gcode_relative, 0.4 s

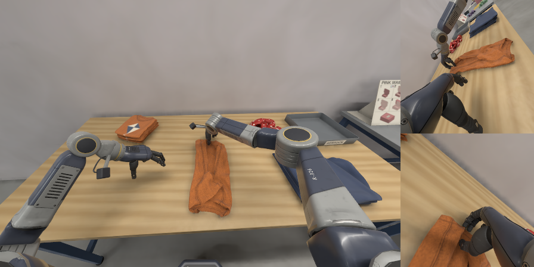R 701 -50 835, -3 0 -100, 100 -1 -3, 26, tips 14 25 124, 24 68 125, 6 65 125, -10 40 66, -21 39 59. L 438 209 924, 4 -6 -100, -50 86 -7, 96, tips 15 12 123, 24 -106 124, 7 -107 125, -10 -40 66, -22 -39 60. Base. Head 0 40. Camera 118 1 1386, 76 0 -65, 0 -100 0

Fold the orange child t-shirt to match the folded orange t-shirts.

T1 G91 G1 X-3.7 Y-0.5 Z0.1 A0.0 B0.0 C0.0 S11.3
T1 M100 (thumb) 0.6 5.6 0.1
T1 M100 (index) 0.1 -6.8 0.1
T1 M100 (middle) 0.0 -6.8 0.1
